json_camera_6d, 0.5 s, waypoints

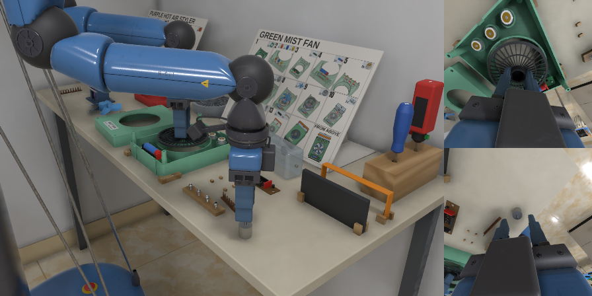R 40 101 700, 0 90 43, -13 42 -90, 44. L -98 -46 999, 0 91 42, -13 42 -90, 32. Base. Camera 451, 0 -91 -42
{"right": {"position": [0.040, 0.101, 0.700], "rotation": [0.991, 0.059, -0.122, -0.135, 0.421, -0.897], "gripper": 0.044}, "left": {"position": [-0.098, -0.046, 0.999], "rotation": [0.991, 0.061, -0.120, -0.135, 0.418, -0.899], "gripper": 0.032}, "base": [0.000, 0.000, 0.000]}

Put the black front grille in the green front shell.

{"right": {"position": [0.040, 0.100, 0.700], "rotation": [0.991, 0.058, -0.122, -0.135, 0.422, -0.897], "gripper": 0.044}, "left": {"position": [-0.095, -0.042, 1.003], "rotation": [0.991, 0.059, -0.122, -0.135, 0.415, -0.900], "gripper": 0.023}, "base": [0.000, 0.000, 0.000]}
